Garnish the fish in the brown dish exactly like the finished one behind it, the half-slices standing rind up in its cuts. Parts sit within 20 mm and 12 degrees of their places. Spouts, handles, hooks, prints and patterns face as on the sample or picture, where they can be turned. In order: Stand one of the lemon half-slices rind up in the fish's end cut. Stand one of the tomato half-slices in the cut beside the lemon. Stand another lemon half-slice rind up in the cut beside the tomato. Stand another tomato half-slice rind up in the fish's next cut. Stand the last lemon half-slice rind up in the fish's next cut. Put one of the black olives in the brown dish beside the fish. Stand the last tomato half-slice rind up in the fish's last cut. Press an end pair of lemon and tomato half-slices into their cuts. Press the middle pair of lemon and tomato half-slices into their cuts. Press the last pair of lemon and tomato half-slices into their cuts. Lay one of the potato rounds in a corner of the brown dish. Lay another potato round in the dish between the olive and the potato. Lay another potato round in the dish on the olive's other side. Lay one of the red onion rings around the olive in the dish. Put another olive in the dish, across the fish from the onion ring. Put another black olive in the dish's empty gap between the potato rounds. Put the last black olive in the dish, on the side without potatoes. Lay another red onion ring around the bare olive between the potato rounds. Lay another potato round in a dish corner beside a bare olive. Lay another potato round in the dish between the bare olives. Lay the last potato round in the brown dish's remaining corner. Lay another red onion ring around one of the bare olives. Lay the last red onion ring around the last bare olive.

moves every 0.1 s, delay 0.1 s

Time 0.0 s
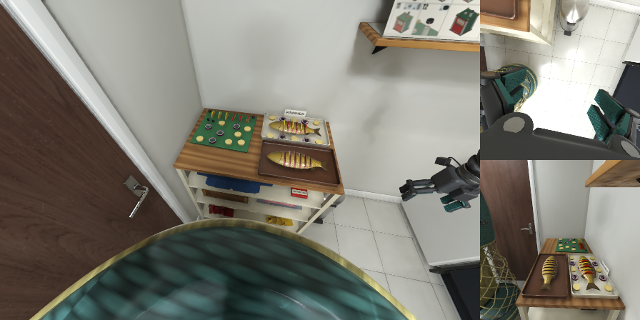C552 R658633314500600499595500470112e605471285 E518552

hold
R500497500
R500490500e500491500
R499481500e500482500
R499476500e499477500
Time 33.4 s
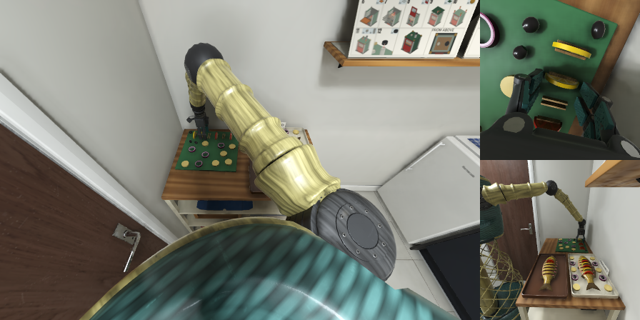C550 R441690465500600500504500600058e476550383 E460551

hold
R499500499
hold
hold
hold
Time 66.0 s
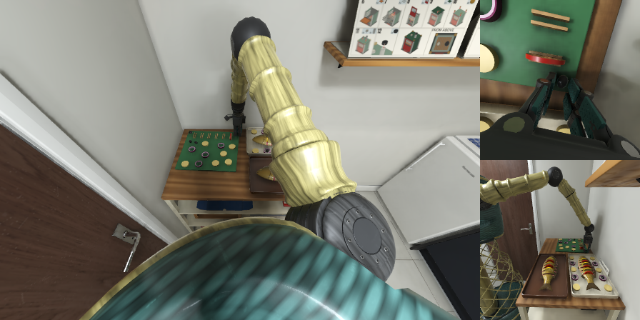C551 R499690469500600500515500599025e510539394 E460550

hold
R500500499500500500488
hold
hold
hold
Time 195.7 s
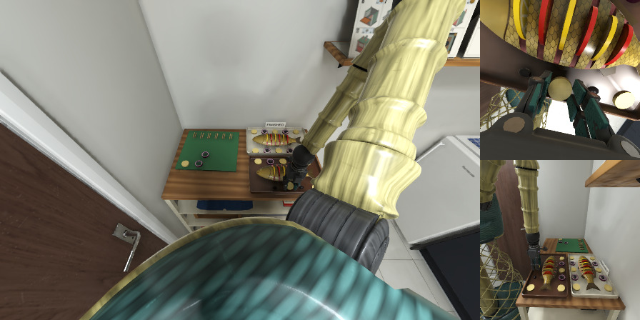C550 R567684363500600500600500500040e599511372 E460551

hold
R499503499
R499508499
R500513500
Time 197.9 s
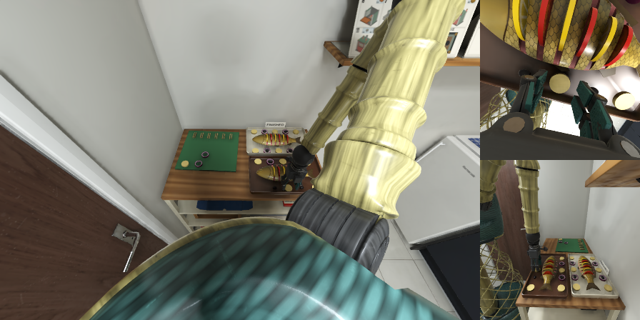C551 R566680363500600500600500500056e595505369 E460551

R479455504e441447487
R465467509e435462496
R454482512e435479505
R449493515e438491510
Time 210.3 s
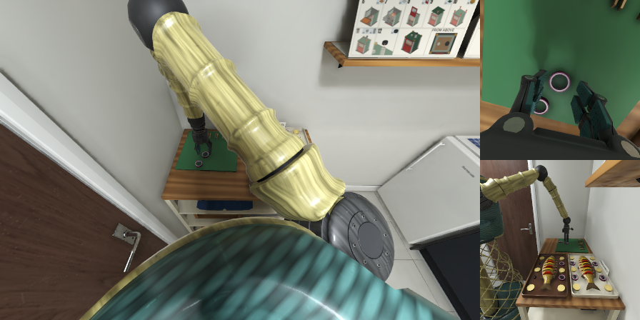C551 R449684421501600499600499500056e462522361 E460551

R500504500e501503503
R500503499e501502502
R500501500e501500501
Re501499500
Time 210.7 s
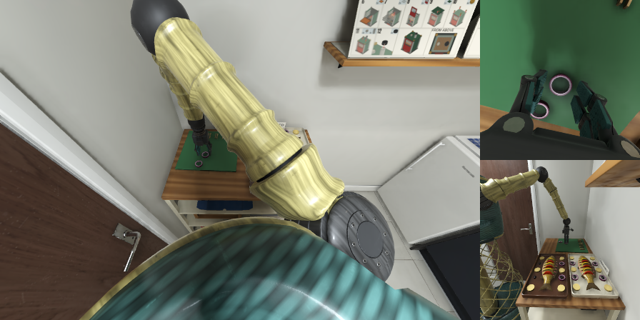C550 R449686421500600500600500500056e462523362 E460551

hold
hold
R501502499
R501506499
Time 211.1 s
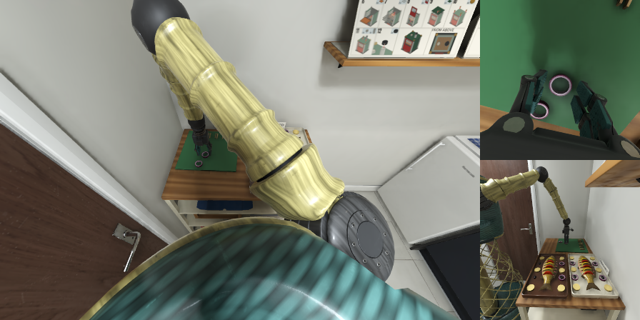C550 R449686421500600500600500500056e462523362 E460551

R501508500
R501509500
R500507500
R500505500
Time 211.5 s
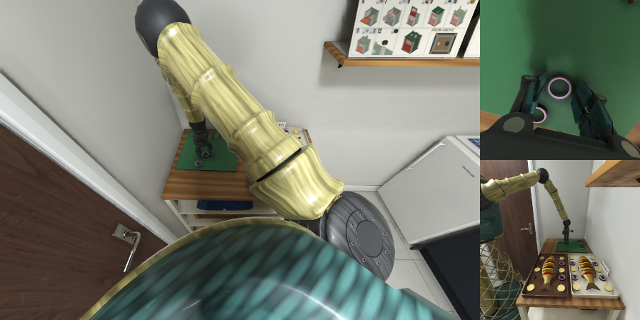C550 R449689421500600500600500500056e462526364 E460551

hold
hold
hold
R500500499500500500482
hold
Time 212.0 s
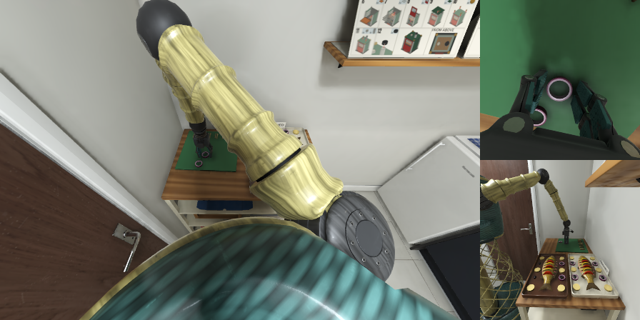C550 R449690421500600500600500500056e462527364 E460551

hold
hold
hold
hold
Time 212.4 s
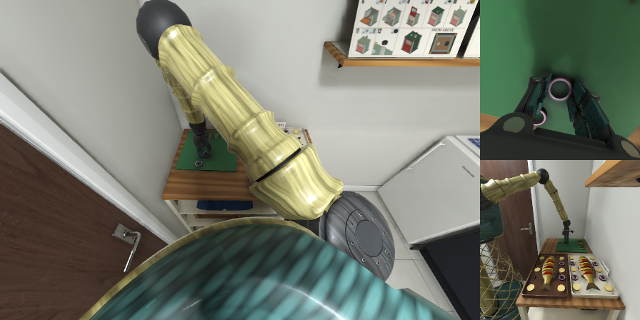C550 R449690421500600500600500500040e462527364 E460551

R500492500
R502483499
R508471496
R517464492
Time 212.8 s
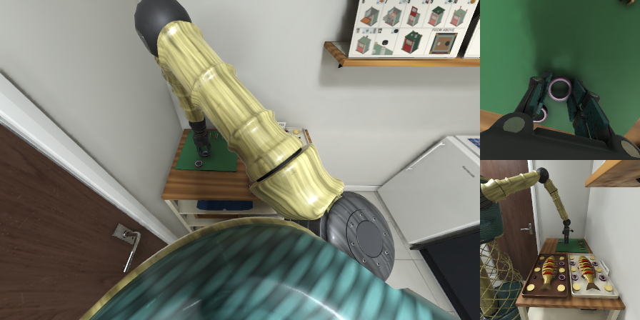C551 R450687421500600500600500500040e463524363 E460550

R529465487
R540471482
R547480480e530468500
R549486479e532474503
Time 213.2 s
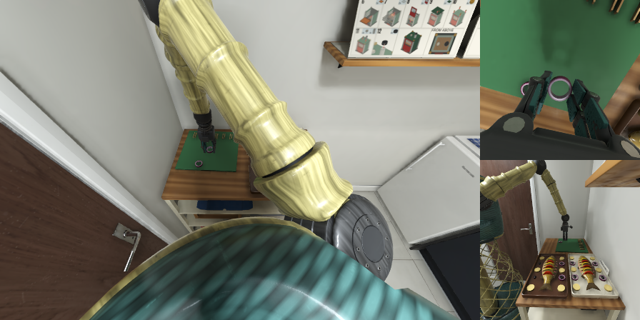C550 R464672415500600501600500500040e475505361 E460551

R550491478e535478506
R551494478e537481508
R551496478e538485510
R551498478e539487511
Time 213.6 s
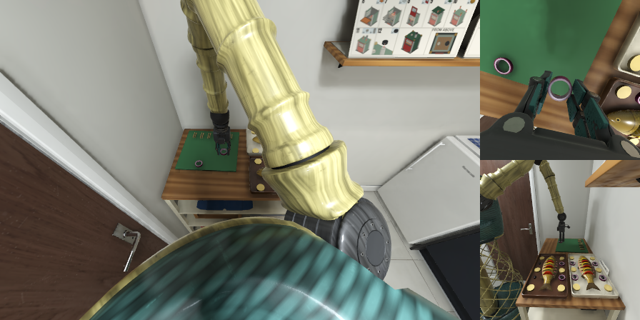C550 R486668406500600500600500500040e492496364 E460551

R551500478
R551500478
R551500478
R551500478
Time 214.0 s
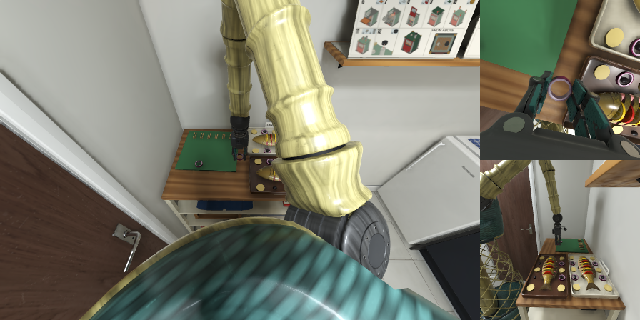C550 R508668396499600500600501500040e512492369 E460550

R551500478
R550500478
R551500477
R551500477
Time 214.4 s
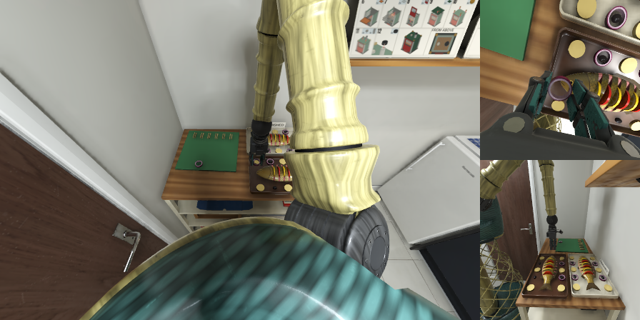C550 R530668387499600500600501500040e534490372 E460551

R551500478
R551501478
R551503478
R550505478
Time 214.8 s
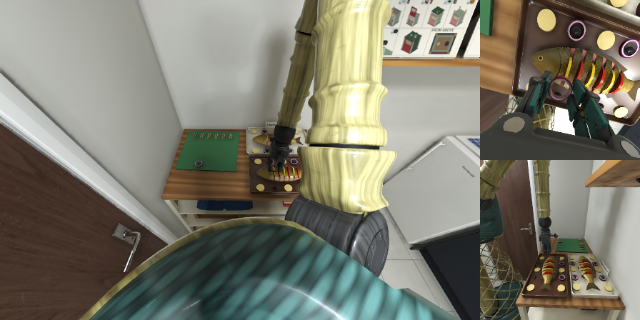C550 R552668377499600500600501500040e557490371 E460551

R550507479
R550510479
R548516479
R542521482
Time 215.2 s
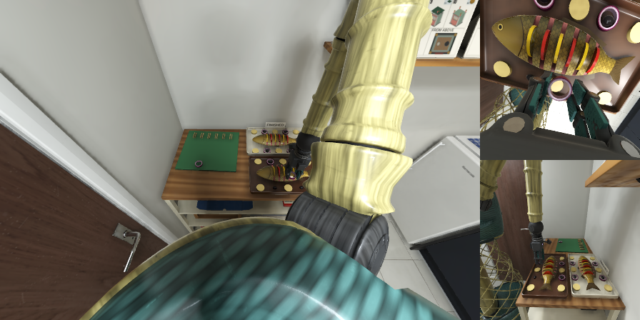C550 R573672368499600500600501500040e580495369 E460550

R530524488
R518523493
R508517497
R502510499
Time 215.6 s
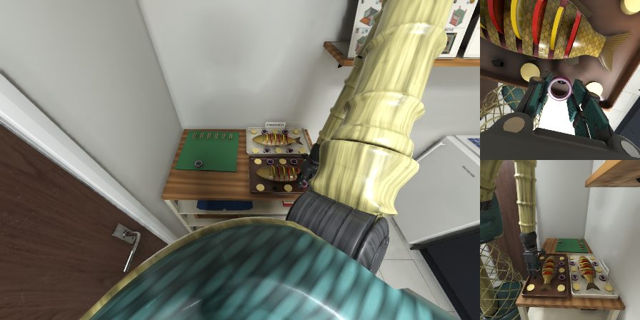C550 R584681363499600500600501500040e590503371 E460551

R500505499
hold
R500500500
hold
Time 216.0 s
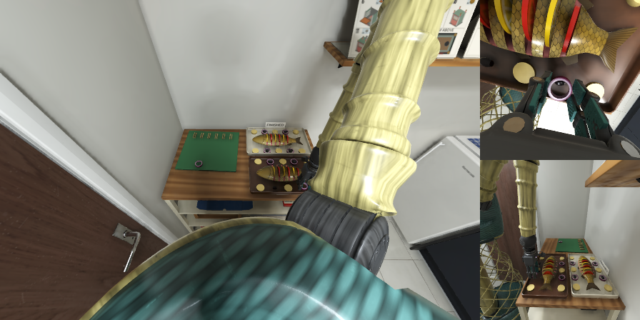C550 R585684363500600500600500500040e591507373 E460551

R499500500
hold
hold
R499503500
R499508501
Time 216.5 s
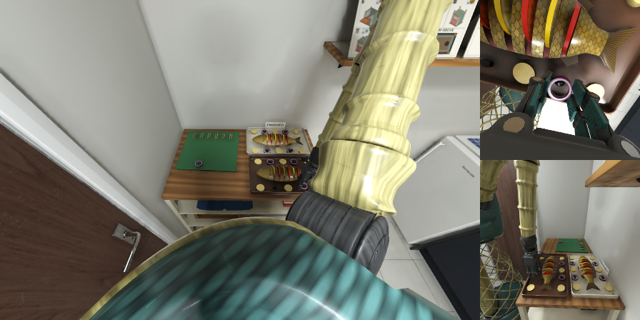C550 R585685363500600500600500500040e591507373 E460551

R499512501
R499514501
R500511500
R500507499
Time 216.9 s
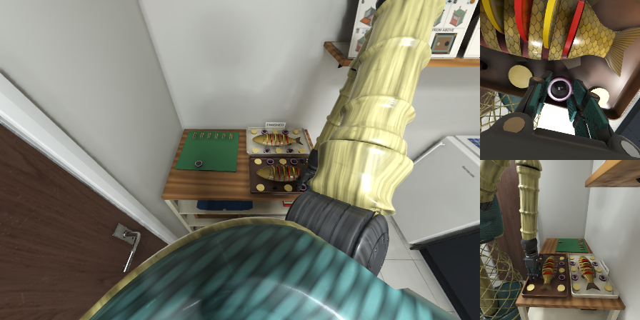C551 R585690364500600500600500500040e592513376 E460551

hold
hold
hold
hold
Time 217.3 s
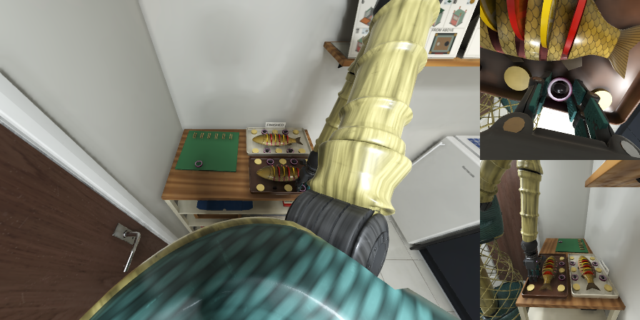C550 R585691364500600500600500500040e593514377 E460551

R500500500500500500516
hold
hold
hold
hold
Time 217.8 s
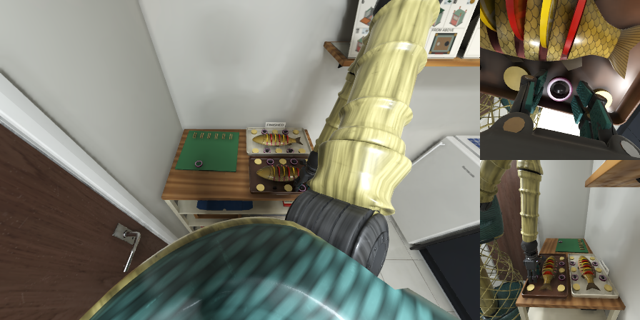C550 R585691364500600500600500500056e593514377 E460551

hold
R499493499
R499484500
R497471500
R492461501
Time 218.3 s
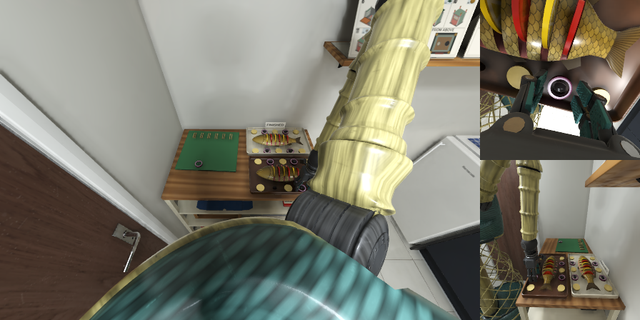C551 R585687363499600500600501500056e590507373 E460550

R478461505
R464468508
R454481512
R450493515
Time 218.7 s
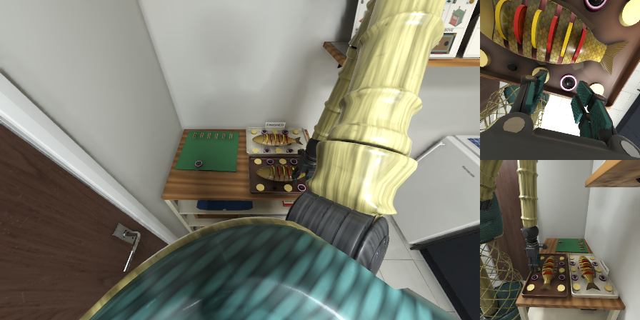C550 R576673366500600500600500500056e579495370 E460551

R448499515
R448500514
R447499514
R446499514
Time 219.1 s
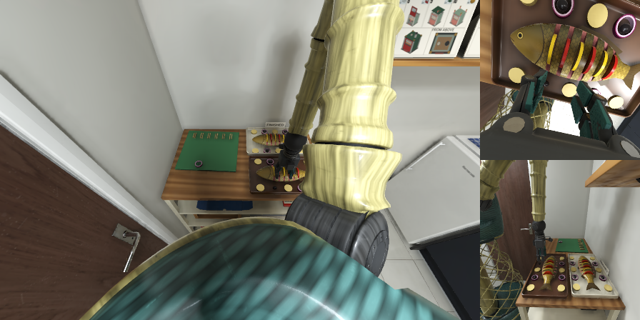C551 R552671372500600499600500500056e550493374 E460550

R447499515
R448500515
R447500515
R447499514
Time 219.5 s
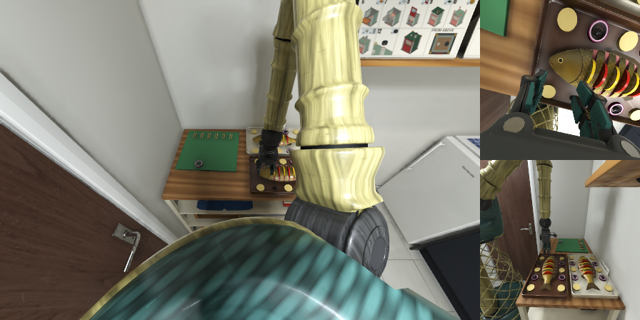C551 R529671379501600500600499500056e527493374 E460551

R447498515
R447499514
R448500514
R448500515
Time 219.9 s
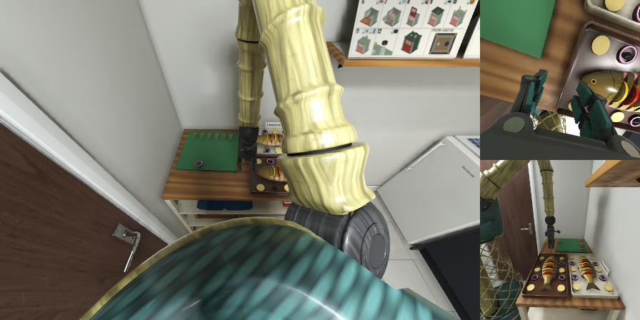C550 R506671385501600500600499500056e505494369 E460551

R448499515e454505483
R448499514e454506481
R447499514e456508481
R448499514e458509481
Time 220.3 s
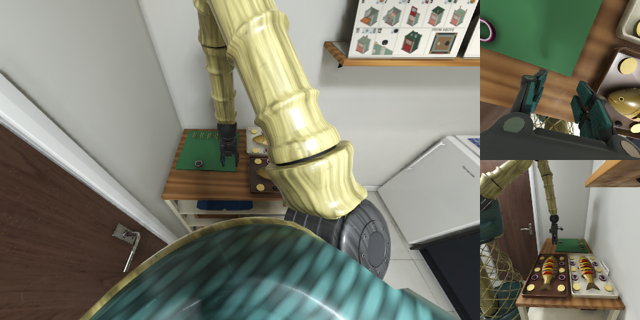C550 R484671391501600500600499500056e484497360 E460551

R448499515e461510481
R448500514e463512481
R448501514e465515482
R450503514e467517484
